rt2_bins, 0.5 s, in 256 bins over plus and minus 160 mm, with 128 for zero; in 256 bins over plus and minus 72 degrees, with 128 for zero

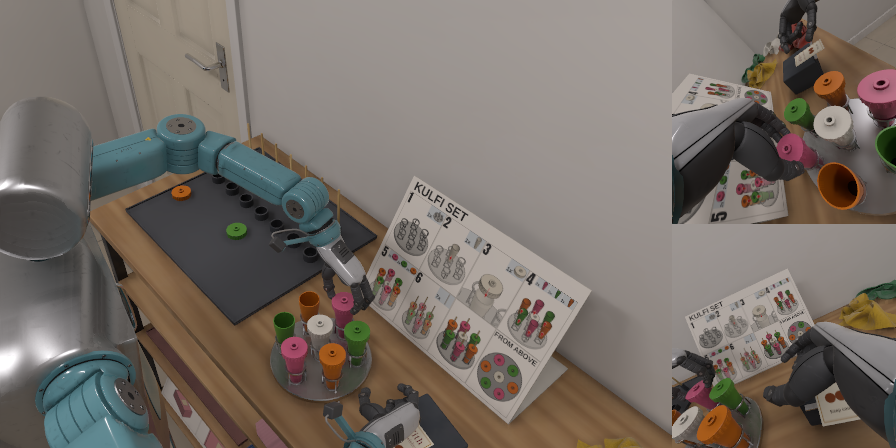R 479 -249 145, 31 84 -44, 94 -35 0, 29, tips 15 16 124, 15 77 125, 6 44 74. L 531 -21 120, -1 0 -100, -41 91 1, 42, tips 15 -17 125, 21 -74 125, 4 -75 125. Base. Camera 99 -749 1083, 37 65 -67, 87 -49 1

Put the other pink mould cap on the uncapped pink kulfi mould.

0 128 128 128 128 128 128 178 128 128 128 128 128 128 128 128 128 128 128 126 128 128 128 132 127 141 130 128 119 129 128 122 129 128 128 128
